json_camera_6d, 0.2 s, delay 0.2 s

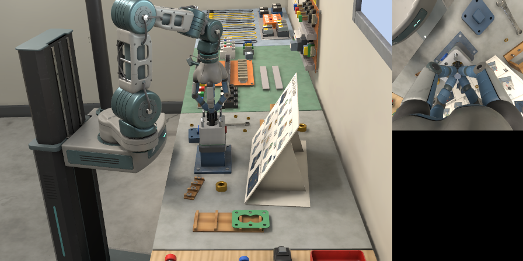R 51 -81 1773, 6 89 45, 100 -2 -8, 13, tips 0 -15 156, 16 0 156, 0 16 156, -16 0 157. Base. Camera 1713, -5 -90 -44
{"arm": {"position": [0.051, -0.081, 1.773], "rotation": [0.058, -0.449, 0.892, 0.997, -0.023, -0.077], "gripper": 0.013, "thumb": [0.000, -0.015, 0.156], "index": [0.016, 0.000, 0.156], "middle": [0.000, 0.016, 0.156], "ring": [-0.016, 0.000, 0.157]}, "base": [0.000, 0.000, 0.000]}

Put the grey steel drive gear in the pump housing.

{"arm": {"position": [0.051, -0.073, 1.778], "rotation": [0.058, -0.449, 0.892, 0.997, -0.024, -0.077], "gripper": 0.000, "thumb": [0.000, -0.006, 0.151], "index": [0.000, 0.000, 0.147], "middle": [0.000, 0.000, 0.148], "ring": [0.000, 0.000, 0.148]}, "base": [0.000, 0.000, 0.000]}
